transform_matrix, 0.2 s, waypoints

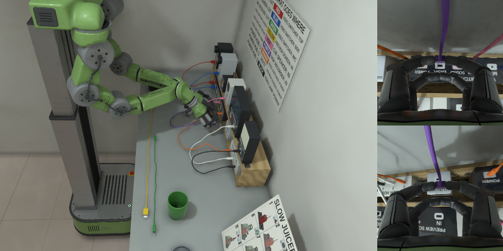R 601 -80 88, 75 -16 -64, 21 98 0, 14, tips 18 -13 131, 18 17 130, -18 5 131, -18 -5 131. L 616 95 41, 82 0 -57, 0 100 0, 14, tips 19 14 131, 18 -16 130, -18 -6 130, -18 6 130. Base. Camera 296 -1163 1070, 12 73 -68, 99 -8 9
right matrix: -0.631 0.213 0.746 0.601 0.135 0.977 -0.165 -0.080 -0.764 -0.003 -0.645 0.088; gripper: 0.014; thumb: 0.018 -0.013 0.131; index: 0.018 0.017 0.130; middle: -0.018 0.005 0.131; ring: -0.018 -0.005 0.131
left matrix: -0.567 -0.002 0.823 0.616 -0.002 1.000 0.001 0.095 -0.823 -0.001 -0.567 0.041; gripper: 0.014; thumb: 0.019 0.014 0.131; index: 0.018 -0.016 0.130; middle: -0.018 -0.006 0.130; ring: -0.018 0.006 0.130
base: 0.000 0.000 0.000

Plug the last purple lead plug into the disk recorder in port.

right matrix: -0.630 0.206 0.749 0.603 0.134 0.979 -0.156 -0.079 -0.765 0.002 -0.644 0.087; gripper: 0.000; thumb: 0.018 -0.001 0.123; index: 0.017 -0.003 0.118; middle: -0.018 -0.015 0.116; ring: -0.018 0.015 0.116
left matrix: -0.567 -0.001 0.823 0.617 -0.002 1.000 0.000 0.095 -0.823 -0.002 -0.567 0.041; gripper: 0.000; thumb: 0.019 0.002 0.124; index: 0.018 0.001 0.121; middle: -0.018 0.010 0.120; ring: -0.018 -0.009 0.120
